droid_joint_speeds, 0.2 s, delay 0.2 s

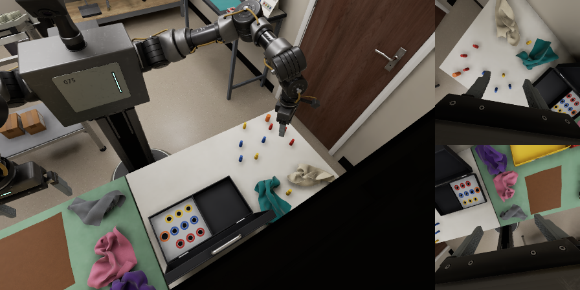R joints 143 8 -132 79 -74 57 148, 547 -175 1304, 0 0 -100, 0 -100 0, 110. L joints 137 55 -144 77 -76 19 137, 530 609 1146, 16 11 -98, 55 -84 0, 70. Torso joints 789. Base. Camera 880 98 1835, -47 28 -84, 45 89 5

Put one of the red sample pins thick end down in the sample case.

[-0.01, -0.01, 0.00, -0.01, 0.00, 0.00, 0.00, 0.00, -0.40, 0.20, 0.21, -0.54, 0.10, -0.18, -0.28, 0.44, 0.001, 0.000, 0.000, 0.00]
